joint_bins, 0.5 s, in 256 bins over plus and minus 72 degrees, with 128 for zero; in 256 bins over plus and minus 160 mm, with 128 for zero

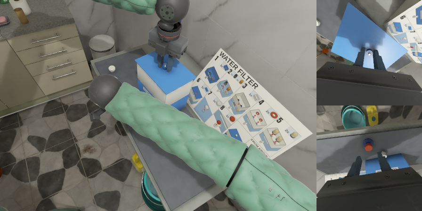R joints 100 23 -99 123 -106 88 -71, 619 61 81, 37 -5 -93, 13 99 -1, 46. L joints 110 35 -102 99 106 -87 76, 780 92 201, 0 0 -100, 23 -97 0, 25. Torso joints 442. Camera 410 -225 664, 42 38 -82, 72 -69 5

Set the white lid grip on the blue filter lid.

128 128 128 128 128 128 128 108 129 128 129 128 129 126 128 78 128
